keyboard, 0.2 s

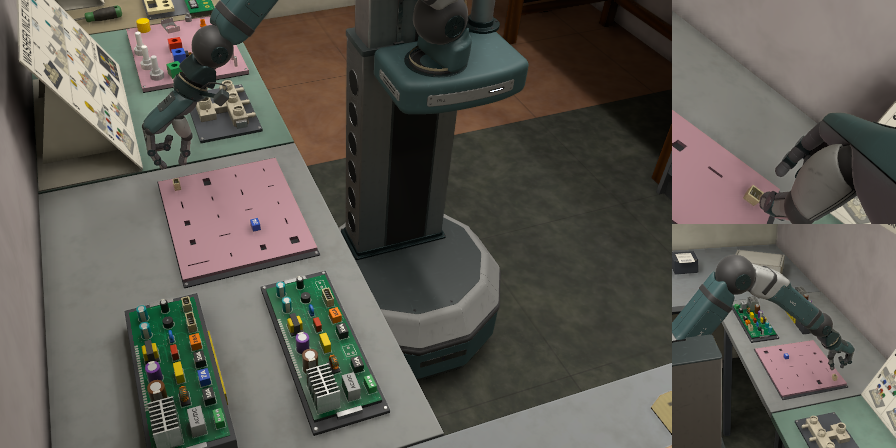R -321 835 1108, 4 99 -11, -95 0 -32, 11, tips 15 28 124, 15 65 125, 6 44 74. Base. Camera 909, 0 67 74, 100 0 0

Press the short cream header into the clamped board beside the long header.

> d1 f25 s2 q1
